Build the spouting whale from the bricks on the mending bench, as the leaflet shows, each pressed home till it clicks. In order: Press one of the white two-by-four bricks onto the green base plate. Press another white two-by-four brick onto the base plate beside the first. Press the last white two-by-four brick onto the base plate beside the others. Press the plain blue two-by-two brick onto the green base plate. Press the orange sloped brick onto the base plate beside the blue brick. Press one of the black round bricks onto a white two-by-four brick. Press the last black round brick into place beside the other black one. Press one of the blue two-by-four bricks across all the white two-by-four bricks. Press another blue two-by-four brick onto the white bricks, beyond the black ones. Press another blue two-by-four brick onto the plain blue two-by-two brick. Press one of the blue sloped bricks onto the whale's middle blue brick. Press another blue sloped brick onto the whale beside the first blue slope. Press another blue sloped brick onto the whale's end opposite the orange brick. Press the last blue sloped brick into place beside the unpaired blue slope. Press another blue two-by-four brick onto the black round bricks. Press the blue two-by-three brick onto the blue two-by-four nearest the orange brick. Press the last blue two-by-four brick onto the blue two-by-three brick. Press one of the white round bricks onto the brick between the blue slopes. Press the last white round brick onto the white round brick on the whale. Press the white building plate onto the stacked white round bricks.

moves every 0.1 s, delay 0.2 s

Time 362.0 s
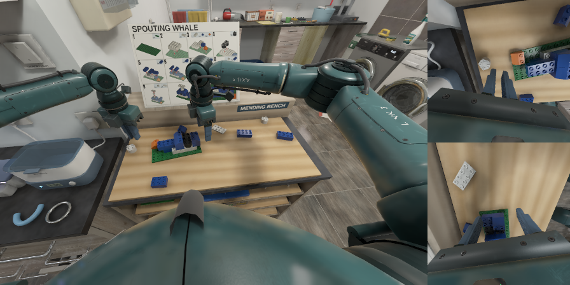C549 R497592344500600500544500410073e568536318 L431594340500600500598500480013e388537279 E493548

R553500509500484500500 L522501518e521496518
R553502509499484499500 L522501518
R554503508499484499500 L522502519
R554502508500484500500 L523502519
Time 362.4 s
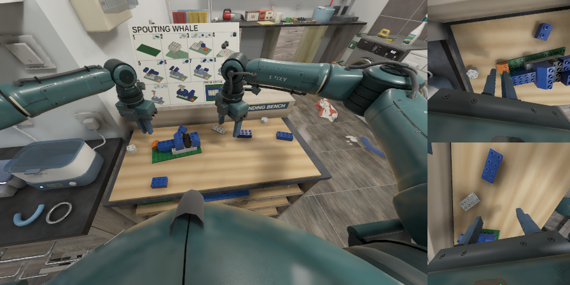C549 R520592348499600500564500423073e587536313 L440595348500600500598500480013e397536287 E493548

R554504508500484500500 L522502518
R554505509500483499500 L522503518
R554506508500483499500 L522504518
R553507508500484500500e527500479 L522505518
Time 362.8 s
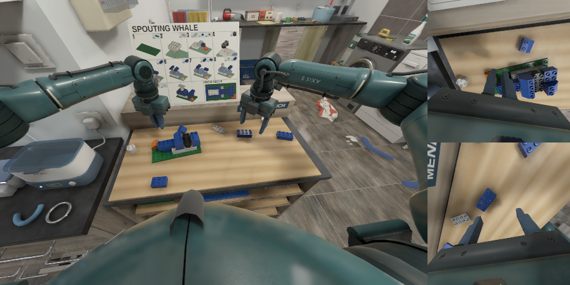C549 R543594351499600500580500440073e602537305 L450595356500600500598500480013e408537294 E493548

R554509508500484500500e524500480 L522506518
R552511508500484499500 L521508517
R546513507500484499500 L518511514
R538513506500484500500 L514511512
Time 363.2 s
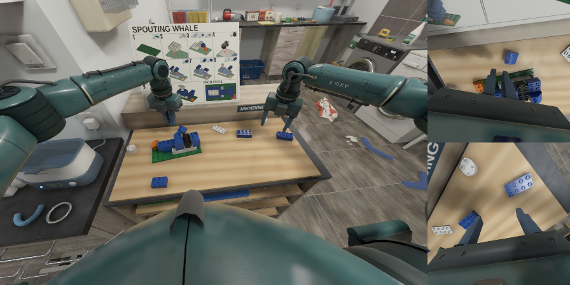C549 R562597355499600500591501458073e610537299 L458598363500600500598500480013e417539298 E493548

R527514504500487500500 L509511508
R516514502500491500500 L504509504
R507511501 L501508501
R502507501 L500506500
